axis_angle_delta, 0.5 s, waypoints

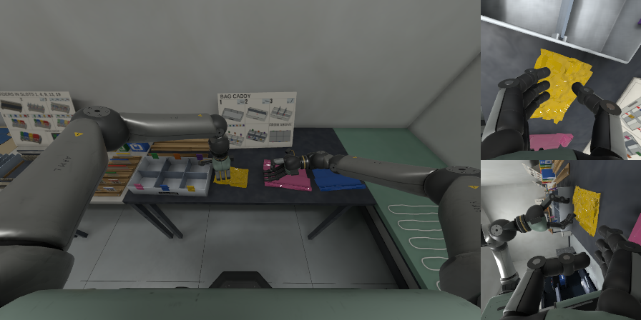R 576 -111 873, 0 98 -21, 0 -21 -98, 20, tips 0 27 111, 23 65 147, 0 65 147, -23 66 147. L 603 85 804, 19 4 -98, 97 16 19, 35, tips 0 27 145, 23 -25 147, 0 -25 146, -23 -25 146. Base. Head 0 49. Camera 134 -1 1430, 66 0 -76, 0 -100 0

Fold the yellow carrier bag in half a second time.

right position: 0.0 0.0 0.0; gripper: 2.0; thumb: 0.0 0.0 0.0; index: 0.0 0.1 0.0; middle: 0.0 0.1 0.0; ring: 0.0 0.0 0.0
left position: 2.2 -2.7 0.0; rotation: 0.00 0.00 1.00 32.5; gripper: 3.5; thumb: 0.0 0.0 0.0; index: 0.0 0.0 0.0; middle: 0.0 0.0 0.0; ring: 0.0 0.1 0.0
base: 0.0 0.0 0.0
